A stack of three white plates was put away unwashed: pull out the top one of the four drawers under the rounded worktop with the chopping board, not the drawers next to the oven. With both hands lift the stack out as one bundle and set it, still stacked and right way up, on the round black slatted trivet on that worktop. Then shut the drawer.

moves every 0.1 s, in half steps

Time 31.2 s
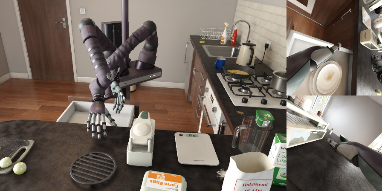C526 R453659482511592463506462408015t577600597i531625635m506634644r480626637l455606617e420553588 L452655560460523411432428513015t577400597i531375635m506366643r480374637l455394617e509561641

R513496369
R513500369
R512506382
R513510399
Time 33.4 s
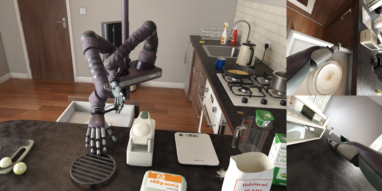C526 R455667465510591460507459409015t577600597i531625635m506635643r480626637l455606617e424568577 L452656560460523411432428513015t577400597i531375635m506366643r480374637l455394617e509561641

R498518513
R499524517m500489504
R498532521
R499538525m499488505
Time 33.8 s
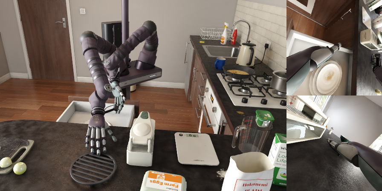C526 R455668466510590458507458410017t577600597i531625635m506638641r480629635l455606617e423569577 L452655560460523411432428513015t577400597i531375635m506366643r480374637l455394617e509561640

R498542528m499486506
R497544532m499484507r500489505
R496542538m499481508r500486506
R495538541m499478509r501484507
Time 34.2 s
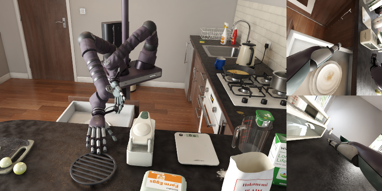C526 R455669468510589456507455411019t577600597i531626635m506642639r480633633l455606617e420570577 L452655560460523411432428513015t577400597i531375635m506366643r480374637l455394617e509561640

R496534543m499476510r501481508
R496534538m499474511r501480509
R496534530m499473511r501481508 L501498502502500499500
Rm499466514r500502499
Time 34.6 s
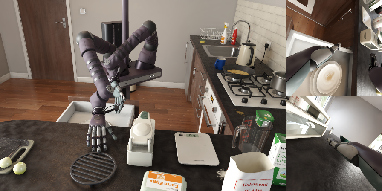C526 R454670471510589456507456411021t577600597i531625635m506646637r480618640l455606617e418569578 L452656560460523412431428512015t577400597i531375635m506366643r480374637l455394617e509561640

Rm499464514r500503498
Rm499461515r499504498
Rm499458515r499504498
R499524517m499456515r500504499
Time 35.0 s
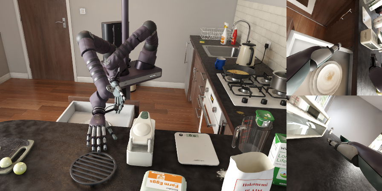C526 R454670471511589456507456411021t577600597i531625635m506646638r480623638l455606617e418569578 L452655560460524412431428512015t577400597i531375635m506366643r480374637l455394617e510561641

R499510517511500501500m499453515r500503499 L505496503
R499490517508500500500 L510492505498502501500
R498472513506500498500 L518488505
R493454496503498497500m500491502 L523484508499504502500
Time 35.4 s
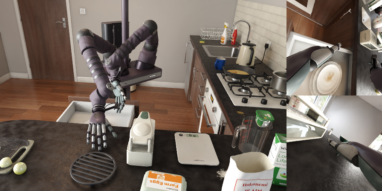C526 R454667472511589456507456411002t577600597i531625635m505607651r480626637l455606617e418566580 L454654561459523412432428513015t577400597i531375635m506366643r480374637l455394617e511560641

R487456475503496489500m500503500 L530478510499504502500
R478462452505492482500m500516497 L534476511497506503500
R472476446507492479500m500522494 L532478510
R474484451506494484500m500518494 L527482509498504501500
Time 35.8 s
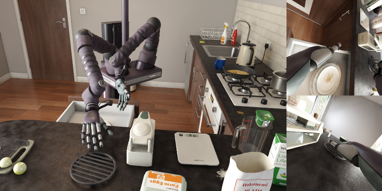C526 R451661465521589460506458410011t577600597i531625635m505627647r480626637l455606617e416567580 L459651562456521413433427516015t577400597i531375635m506366643r480374637l455394617e516556644

R476482453506498486500 L527482509498504501500
R474476445506500486500m500504498 L532478512498504501500
R467466428509506487500 L541472513496506501500
R463456413509510489500 L550466515497508503500
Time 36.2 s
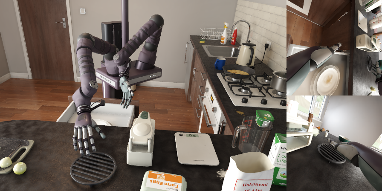C526 R446658454528589464502462407015t577600597i531625635m505634644r480626637l455606617e419571577 L465647564453520414434427519015t577400597i531375635m506366643r480374637l455394617e522552646

R471450413506514492500 L550466515497508503500
R478450423501518496500 L548468513497506503500
R487462441498518499500 L536476510498506501500
R491472455496516501500 L528480511498504501500
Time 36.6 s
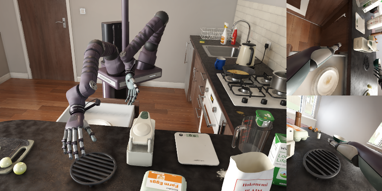C526 R442650440528589464492464407015t577600597i531625635m505634644r480626637l455606617e434579571 L472642566449518416436427523015t577400597i531375635m506366643r480374637l455394617e529547652

R496482457492518500500 L529480508498504501500
R501486454487522499500 L532478510499504502500
R507492450481526499500 L534476511497506503500
R513498452479526498500 L534478511
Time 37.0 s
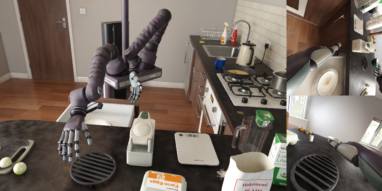C526 R442648431523586454480458411015t577600597i531625635m505634644r480626637l455606617e444588568 L478638567447516417438426525015t577400597i531375635m506366643r480374637l455394617e534544656

R514502463479522498500 L528482511498504501500
R514500475482516497500 L521486507498504501500
R509498487
hold
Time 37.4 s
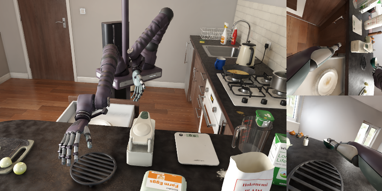C526 R445648426520581445472451418015t577600597i531625635m505634644r480626637l455606617e452598567 L481636568445516418439426527015t577400597i531375635m506366643r480374637l455394617e538542659

hold
hold
hold
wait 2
R498496507
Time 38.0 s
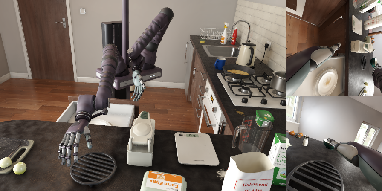C526 R445649426520581445471451418015t577600597i531625635m505634644r480626637l455606617e452599567 L481636568445515418439426527015t577400597i531375635m506366643r480374637l455394617e538542659

hold
R498496507
hold
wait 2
R499500504 L501502504
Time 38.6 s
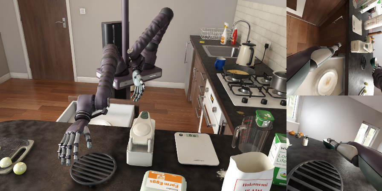C526 R444649426520581445471451418015t577600597i531625635m505634644r480626637l455606617e452598567 L481636568445515418439426527015t577400597i531375635m506366643r480374637l455394617e538542659

R501514504e502526499 L501514504e500518500
R501532504e502544499 L501532504e500536500
R501552504e502560499 L501552502e499554496
R499558504e500566500 L501560502e500560492
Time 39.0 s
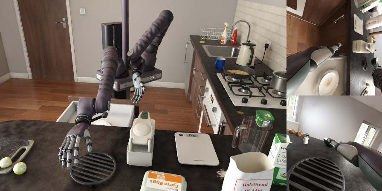C526 R444654426520581445471451418015t577600597i531625635m505634644r480626637l455606617e452604567 L481641568445516418439426527015t577400597i531375635m506366643r480374637l455394617e538547659

R499558504e500564500 L499560502e500560492
R499550504e500560500 L499554504e499556496
R499542504e500554500 L499544504e499550502
R499526504e500542500 L501530504e498538509
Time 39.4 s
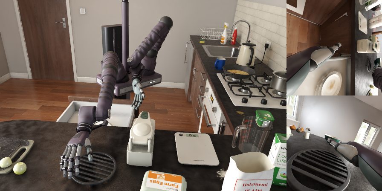C526 R444664426520581445471451418015t577600597i531625635m505634644r480626637l455606617e452614567 L481651568445515418439426527015t577400597i531375635m506366643r480374637l455394617e538557658

Le500522506
hold
hold
hold
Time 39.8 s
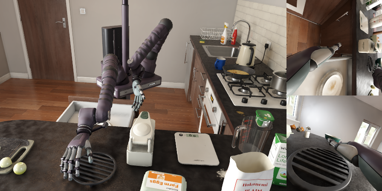C526 R444666426520581445471451418015t577600597i531625635m505634644r480626637l455606617e452616567 L481653568445515418439426527015t577400597i531375635m506366643r480374637l455394617e538559660

hold
hold
R501510504
R502522508498502501500
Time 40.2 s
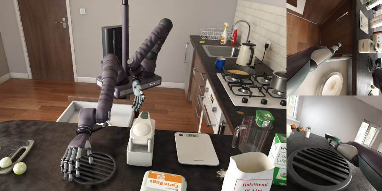C526 R444667426520581445471451418015t577600597i531625635m505634644r480626637l455606617e452616567 L481653568445515418439426527015t577400597i531375635m506366643r480374637l455394617e538559659

R507524517
R515512529
R522500540
R525498545
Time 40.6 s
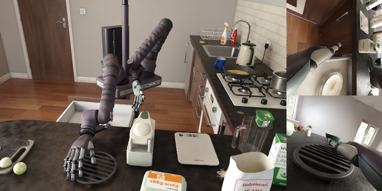C526 R446670430519580443470450419016t577600597i531625635m504637642r480626637l455606617e454610568 L481653568445515418439426527015t577400597i531375635m506366643r480374637l455394617e538559659

R527500544m501497501
R527498544m502496502
R525494543m502495502
R521488538m502494503
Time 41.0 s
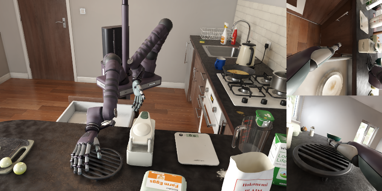C526 R451669437519580444470450419016t577600597i531625635m505637642r480626637l455606617e457599571 L481653568445515418439426527015t577400597i531375635m506366643r480374637l455394617e538559659

R512470521502498501500m502493503
R505456503501496504500
R511458487502492516500
R519476480505486526500m500501500
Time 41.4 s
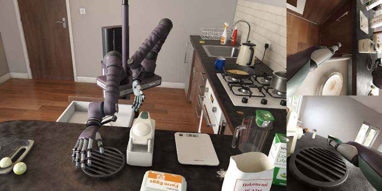C526 R452664437517582445476450417013t577600597i531625635m507631645r480626637l455606617e458595572 L481653568445515418439426527015t577400597i531375635m506366643r480374637l455394617e538559659

R535492476506482536500m499503499
R536494473507480538500
R538496474505480540500
R537498475505480538500
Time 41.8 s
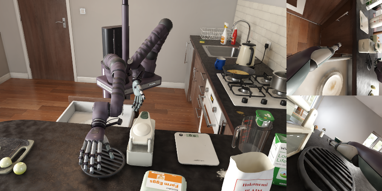C526 R458664433504587450497450413015t577600597i531625635m506633644r480626637l455606617e464604571 L481653568445516418439426527015t577400597i531375635m506366643r480374637l455394617e538559659

R530506481503484530500
R521512488502490520500
R511510495501494510500
hold
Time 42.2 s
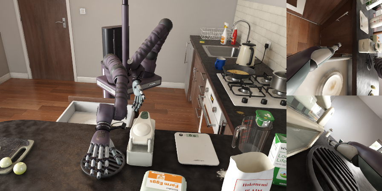C526 R461666430496588452509452413015t577600597i531625635m506633644r480626637l455606617e465614569 L481653568445516418439426527015t577400597i531375635m506366643r480374637l455394617e538559659

hold
hold
hold
R501504498496498501500
R504510491492494500500
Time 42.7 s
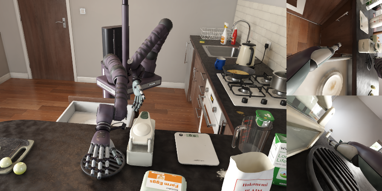C526 R462666429496587451510451413015t577600597i531625635m506633644r480626637l455606617e464614569 L481653568445515418439426527015t577400597i531375635m506366643r480374637l455394617e538559659

R504520491490494501500
R501522496
R499522504
R498516513
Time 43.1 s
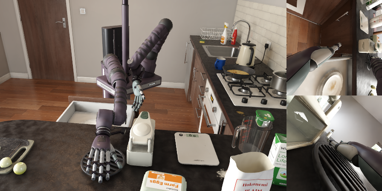C526 R462671428497585448512448415015t577600597i531625635m506633644r480626637l455606617e463619568 L481653568445516418439426527015t577400597i531375635m506366643r480374637l455394617e538559659

R494508523
R493500533
R489498547
R486498560i500497501
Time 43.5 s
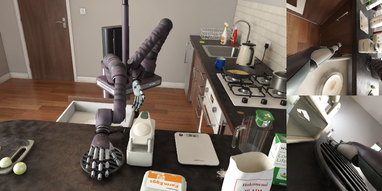C526 R460672433497585447512448416016t577600597i531628634m506633644r480626637l455606617e464609570 L481653568445515418439426527015t577400597i531375635m506366643r480374637l455394617e538559659

R484498569
R486498573i500496502
R483498571
R483498571e473430522
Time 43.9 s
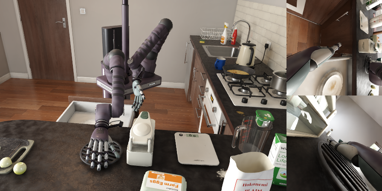C526 R457671445497585447512447416015t577600597i531627634m506633644r480626637l455606617e462592574 L481653568445515418439426527015t577400597i531375635m506366643r480374637l455394617e538559659

R481500572i500496502
R481498572
R481498572
R482498570i499495502
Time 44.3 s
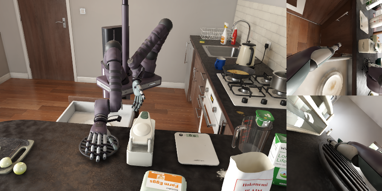C526 R454671457497585447512447416015t577600597i532626635m506633644r480626637l455606617e457581578 L481653568445515418439426527015t577400597i531375635m506366643r480374637l455394617e538559659

R484500561
R489500547
R494500529
hold
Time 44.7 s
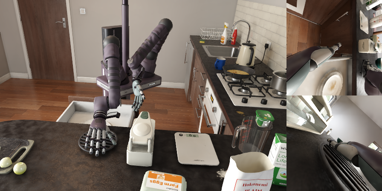C526 R452671465497585447512447416015t577600597i531626635m506633644r480626637l455606617e454575582 L481653568445515418439426527015t577400597i531375635m506366643r480374637l455394617e538559659

R498498507
Ri499495502
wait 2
R501500502
R500500506
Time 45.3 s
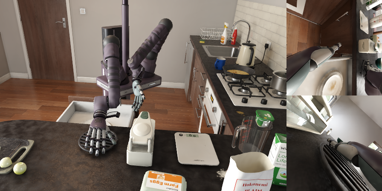C526 R452671465497585447512448416015t577600597i531625635m506633644r480626637l455606617e454575582 L481653568445515418439426527015t577400597i531375635m506366643r480374637l455394617e538559659

R499500519
R497500534
R498500551i500495503
R499500554
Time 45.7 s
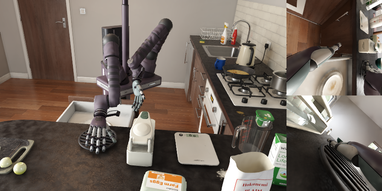C526 R452671470497585447512448416015t577600597i531625635m506633644r480626637l455606617e453572584 L481653568445515418439426527015t577400597i531375635m506366643r480374637l455394617e538559659

R500500550
R499498540
R499500527
R499490513i499497501r501499501
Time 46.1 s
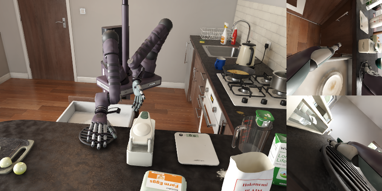C526 R452671477497585447512448416014t577600597i531624636m506633644r479627637l455606617e452568586 L481653568445515418439426527015t577400597i531375635m506366643r480374637l455394617e538559659

R501474502
R489456497503502497500i499498500r501498501 L496498501
R468444499506508492500i500501499r500499500 L489496499499500498500
R440444507510514485500i501503498r500500499 L482496495499498496500
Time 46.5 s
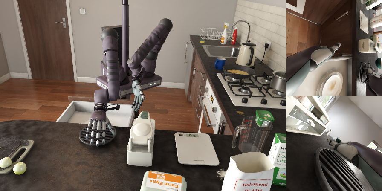C526 R450666477498586449510449415013t577600597i530622636m506633644r480625638l455606617e450565589 L480653567445516418438426527015t577400597i531375635m506366643r480374637l455394617e537559659

R416452520514522477500i501503499 L474494491498498494500
R403456530519524472500 L468494488498496494500
R403456540520526469500i500501500 L465492485498496494500
R407454547522524467500 L465490485498494494500
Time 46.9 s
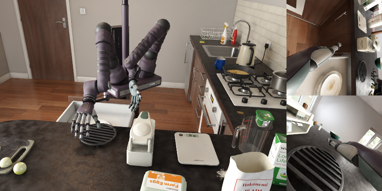C526 R435658481505590457491458410014t577600597i531625635m506633644r480625637l455606617e440558595 L475653565447517417435429527015t577400597i531375635m506366643r480374637l455394617e532560657

R415452553521522465500 L466488485496494495500
R423450557521520465500 L467490487496494495500
R432450561521520465500 L467490487496492495500
R439452563521518463500 L468488488498492494500
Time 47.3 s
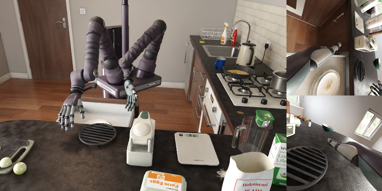C526 R422651491520592467471474408014t577600597i531625635m506633644r480625637l455606617e429552605 L470651562451517415432431525015t577400597i531375635m506366643r480374637l455394617e526561655

R444456566522518462500 L468490490498492494500
R449460569522518462500 L468490490498492494500
R458466570521518463500 L466492491499492496500
R462474571520516461500 L467496493499490498500
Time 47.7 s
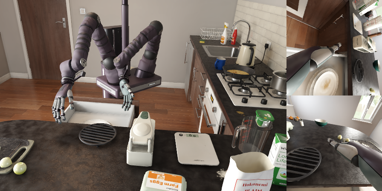C526 R413644503538589476457494410014t577600597i531625635m506633644r480625637l455606617e421548615 L464650559456518412428434522015t577400597i531375635m506366643r480374637l455394617e520563652

R467482572520516461500 L467496495499490498500
R472488570520516461500 L468498497501492498500
R477498571518516462500 L466500499502492499500
R481510570518516460500 L467504501502492501500
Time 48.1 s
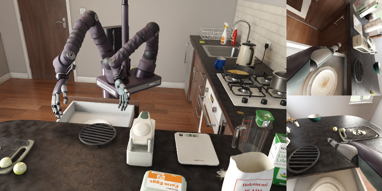C526 R409642516556580481449516416014t577600597i531625635m506633644r480625637l455606617e417546622 L459650558461519410427434518015t577400597i531375635m506366643r480374637l455394617e515565650

R482522570518518460500 L466508504504492501500
R484534569516518460500 L466510506504492501500
R488546568516518460500 L465514510507494502500
R491554563514518461500 L466514512507494502500
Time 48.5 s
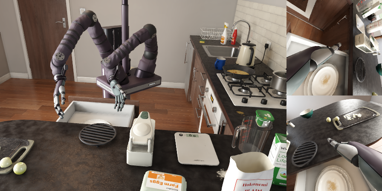C526 R407647527572566481446537424014t577600597i531625635m506633644r480625637l455606617e415546622 L453652559465522409426434512015t577400597i531375635m506366643r480374637l455394617e510568648

R494560558512518463500 L468516513507496504500
R497558547510516468500 L473514514507496504500
R498548538505512476500 L481512512
R499532525504508484500 L488508508504498501500
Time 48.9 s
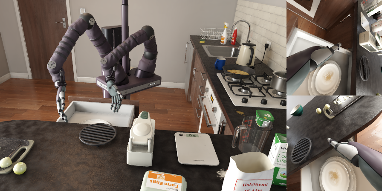C526 R407656536582552477448552432014t577600597i531625635m506633644r480625637l455606617e413550617 L448655560467525409427432507015t577400597i531375635m506366643r480374637l455394617e507570647

hold
hold
R501500504
hold
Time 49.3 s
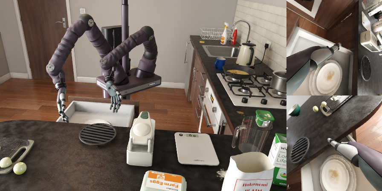C526 R407658537584549476449554433014t577600597i531625635m506633644r480625637l455606617e412551615 L447655561468526409427432506015t577400597i531375635m506366643r480374637l455394617e506571647

hold
R500514500499502498500 L503514497501502502500
R497528497501506498500 L506530492501506502500
R497536497501508498500 L507540490501508502500
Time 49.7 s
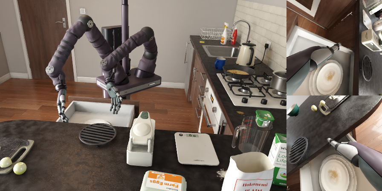C526 R406661537584549475448555435014t577600597i531625635m506633644r480625637l455606617e412552614 L447659560466526410428431507015t577400597i531375635m506366643r480374637l455394617e506572646

R498536499501508498500 L506540492500508500500
R499544504501508498500 L507546494498508501500
R498554509501508498500 L507554494498510501500
R500556506501506498500 L506556492
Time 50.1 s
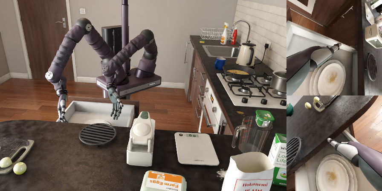C526 R406670537583548471446556438014t577600597i531625635m506633644r480625637l455606617e410556609 L448667558461525412429431512015t577400597i531375635m506366643r480374637l455394617e506576643

R499548504501506498500 L507548494500506500500
R501540502 L503540497
R501534502 L502534499
R500534500 L500536500
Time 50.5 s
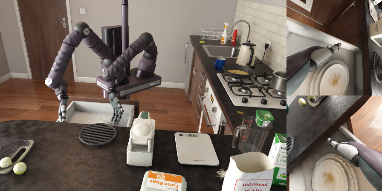C526 R406677537583547470445557439014t577600597i531625635m506633644r480625637l455606617e408560604 L448675557459525412429431513015t577400597i531375635m506366643r480374637l455394617e505580640

R502534499501500498500 L495536497
R505524503504500493500 L488528495
R507508504507500488500 L481514493
R510496507506500486500 L479502493
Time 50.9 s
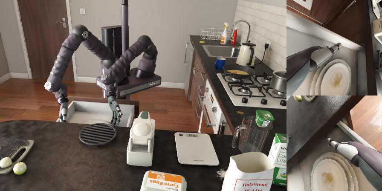C526 R407681537585544471448562441014t577600597i531625635m506633644r480625637l455606617e406564600 L446680555459526412429431513015t577400597i531375635m506366643r480374638l455394617e503585638

R513494509504500486500 L477496494
R517494510 L479496493
R520496511 L479496493
R522496510 L479496493
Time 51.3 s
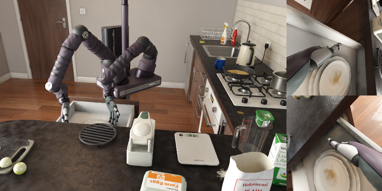C526 R410680538587540472451565442016t577600597i531625635m506636643r480625637l455606617e406564600 L443680554459526412429431513016t577400597i531375635m505363642r480374638l455394617e500586638

R522496510 L479494493
R517496508 L484494496m500505503
Rm500495502r500499501l500499501 Lr499502500
Rm500493503 Lm500509505
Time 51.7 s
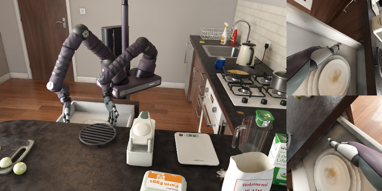C526 R411680539587541471450564442017t577600597i531625635m506639641r480628636l455608616e407563601 L441680553460527412428431512018t577400597i531375635m505360641r480372636l455394617e499587638

Rm500492504 Lm500511505r499504501
Rm499491504r500497502l501497502 L492494500m501512505r499504502
R509494504m499490504r500496502l501496502 L492490500m501513506
R510480505m499489505 L492476500m501514506r499504502
R510462507m500489505r500496502 L492458502m500515506
R510436512m500488505r500496502l501497501 L493434510m500516507r500504502
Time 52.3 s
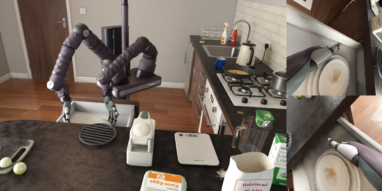C526 R411678539587541471450564442017t577600597i531625635m504639641r480627636l455605618e408561603 L441678553460527412428431512018t577400597i531375635m506360641r479375637l455394617e500586638

R509418518m502486506 L492414517m500517508r501502501
R510400522m502486506r500495502 L491396519m500518508
R510388520m502485506 L490384517m501519508
R509380510m502484507r501496502 L491378507m501520508r501500500
